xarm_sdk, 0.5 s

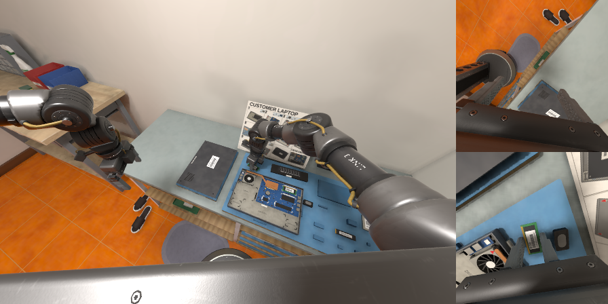R 603 -174 850, 0 0 -100, 77 -64 0, 31. L 440 339 1090, 0 0 -100, 100 0 0, 110. Base. Camera 125 -5 1583, 62 -3 -78, -5 -100 0
right.set_servo_cartesian([602.9, -174.5, 850.1, 179.8, 0.1, 50.1])
right.set_gripper_position(241)
left.set_servo_cartesian([439.9, 339.0, 1089.8, 179.9, -0.1, 90.0])
left.set_gripper_position(850)
base.move(0.0, 0.0, 0.0)

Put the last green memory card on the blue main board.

right.set_servo_cartesian([603.3, -174.4, 849.5, 179.8, 0.1, 50.1])
right.set_gripper_position(210)
left.set_servo_cartesian([440.1, 339.1, 1089.7, 179.9, -0.1, 90.0])
